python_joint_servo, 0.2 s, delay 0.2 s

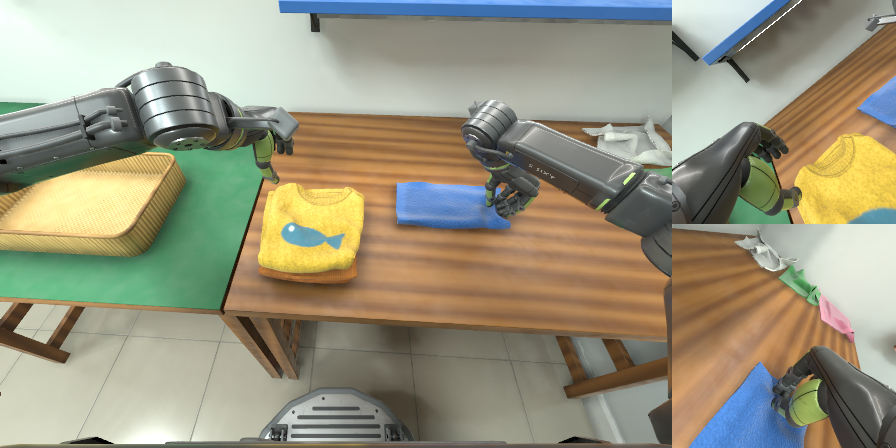R joints 75 43 -79 83 -130 113 -54, 529 -357 20, 1 0 -100, -5 -100 0, 1, tips 15 33 124, 22 49 125, 6 49 125, -13 47 122, -28 48 109. L joints 91 46 -81 122 55 -73 68, 492 97 162, 16 -12 -98, -96 22 -18, 49, tips 15 -15 124, 21 -79 126, 4 -80 125, -12 -80 122, -28 -82 109. Torso joints 305. Base. Head 0 52. Camera 97 0 487, 62 0 -78, 0 -100 0
right.servo_j([1.309, 0.755, -1.380, 1.457, -2.271, 1.970, -0.936])
right.gripper.move(0.001)
right.move_thumb(0.015, 0.033, 0.124)
right.move_index(0.022, 0.049, 0.125)
right.move_middle(0.006, 0.049, 0.125)
right.move_ring(-0.013, 0.047, 0.122)
right.move_little(-0.028, 0.048, 0.109)
left.servo_j([1.592, 0.805, -1.413, 2.126, 0.955, -1.274, 1.182])
left.gripper.move(0.049)
left.move_thumb(0.015, -0.015, 0.124)
left.move_index(0.021, -0.079, 0.126)
left.move_middle(0.004, -0.080, 0.125)
left.move_ring(-0.012, -0.080, 0.122)
left.move_little(-0.028, -0.082, 0.109)
torso.move(0.305)
base.move(0.000, 0.000, 0.000)
head.move(-0.001, 0.899)

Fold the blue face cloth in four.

right.servo_j([1.312, 0.752, -1.381, 1.457, -2.269, 1.974, -0.935])
right.move_thumb(0.020, 0.074, 0.103)
right.move_index(0.018, 0.024, 0.112)
right.move_middle(0.005, 0.038, 0.119)
left.servo_j([1.592, 0.804, -1.413, 2.124, 0.956, -1.274, 1.182])
left.move_index(0.021, -0.079, 0.125)
left.move_middle(0.004, -0.079, 0.125)
head.move(0.001, 0.899)
